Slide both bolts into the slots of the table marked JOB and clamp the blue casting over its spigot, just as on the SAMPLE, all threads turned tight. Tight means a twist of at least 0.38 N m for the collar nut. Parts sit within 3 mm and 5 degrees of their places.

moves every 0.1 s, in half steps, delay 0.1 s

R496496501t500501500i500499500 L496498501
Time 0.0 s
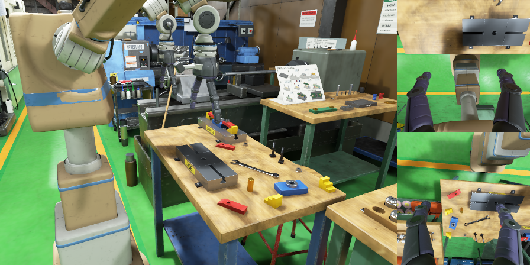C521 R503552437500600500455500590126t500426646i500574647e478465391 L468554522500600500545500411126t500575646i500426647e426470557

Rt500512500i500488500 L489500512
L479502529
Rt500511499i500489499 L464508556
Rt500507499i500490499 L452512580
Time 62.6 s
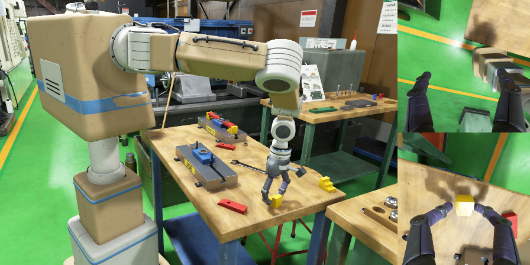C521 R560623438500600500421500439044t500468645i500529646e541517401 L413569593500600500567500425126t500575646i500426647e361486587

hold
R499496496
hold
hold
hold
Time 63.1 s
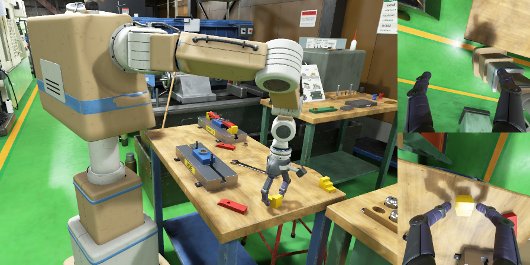C521 R560623437500600500420500439049t500467646i500532646e541517401 L413569593500600500567500425126t500575646i500426647e361486587

Rt500511500i500489500
hold
Rt500512500i500489500
Rt500503499i500496499
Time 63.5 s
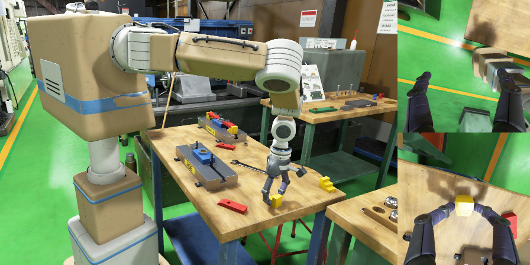C521 R560623437500600500420500439031t500477646i500524646e541517401 L413569593500600500567500425126t500575646i500426647e361486587

Rt500511496i500483494
Rt500521490i500468485
Rt500527487i500461479
Ri500462480
R498484501t500527488i500462480
R496460501500502500500
R482440511500504500500
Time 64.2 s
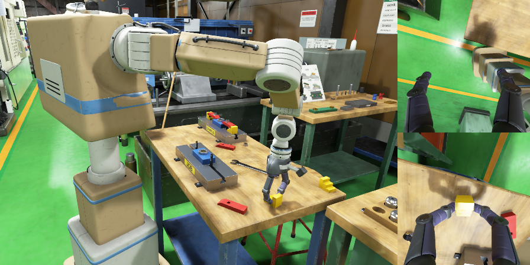C521 R560622437500600500420500439025t500479645i500521646e541517401 L413569593500600500567500425126t500575646i500426647e361486587

R456426527500508500500
R429436549500512500500
R408462564500514500500
R396484573498516501500e512498570
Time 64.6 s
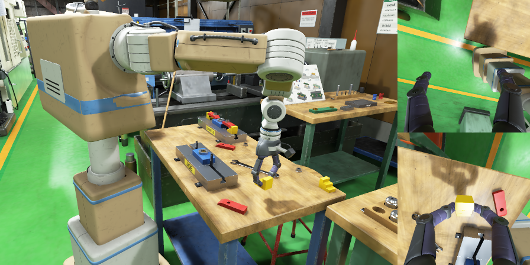C521 R550609445501600500417501445025t500480645i500521646e540511399 L413569592500600500567500425126t500575646i500426647e361486587

R391492577500516500500e510502587
R391494577501516502500e506504594
R397496569501514502500e499508598
R411498561501512502500
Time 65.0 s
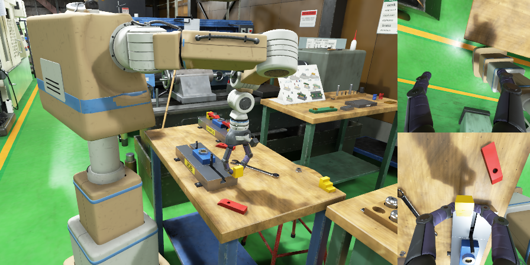C521 R529609460500600500411500454025t500480645i500521646e542512414 L413569593500600500567500425126t500575646i500426647e362485587

R435504543
R459508524501504502500
R484504509
hold
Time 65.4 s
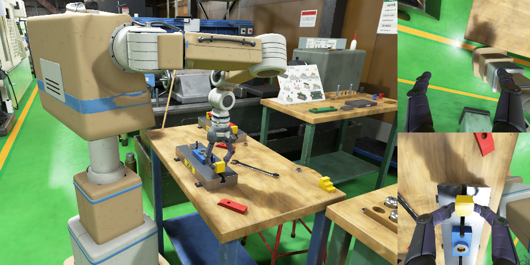C521 R517610469500600500409500458025t500480645i500521646e541514429 L412569593500600500567500425126t500575646i500426647e361486587

hold
hold
hold
hold
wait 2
